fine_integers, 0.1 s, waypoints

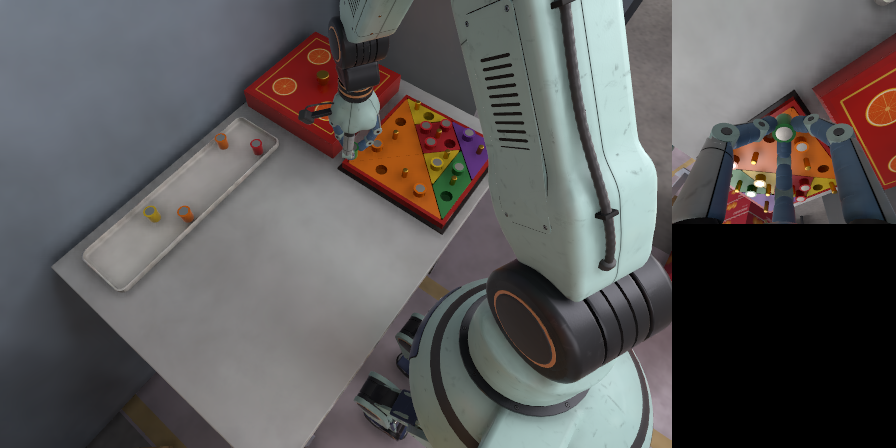R 382 -198 870, 1 0 -100, 41 -91 0, 19, tips 0 -17 146, 15 9 146, -15 9 146. Base. Camera 84 231 1514, 30 -37 -88, -79 -61 -1
38158,-19786,87005,-30727,-6528,-171,1883,0,-1738,14606,1527,887,14608,-1485,868,14612,0,0,0

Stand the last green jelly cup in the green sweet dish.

25742,-22946,87004,-30702,-6689,-6,383,0,-917,14221,307,207,13965,-300,229,14042,-22,-40,0
